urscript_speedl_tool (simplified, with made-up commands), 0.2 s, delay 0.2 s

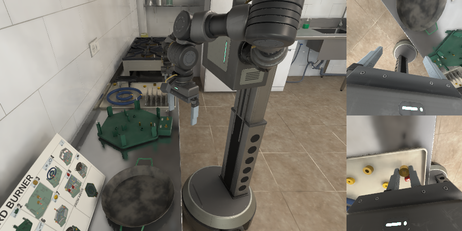R -52 738 1681, 0 100 0, 100 0 10, 25. L 27 406 636, 0 100 0, -62 0 78, 110. Base. Camera 790, -1 54 84, 100 1 0

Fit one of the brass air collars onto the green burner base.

right: speedl(in_tool([-0.250, -0.106, -0.071, -0.01, -0.01, -0.53]), a=5)
right: rq_move(252)
left: speedl(in_tool([0.000, 0.000, 0.000, 0.00, 0.00, 0.00]), a=5)
left: rq_move(0)
set_base([0.000, 0.000, 0.00])
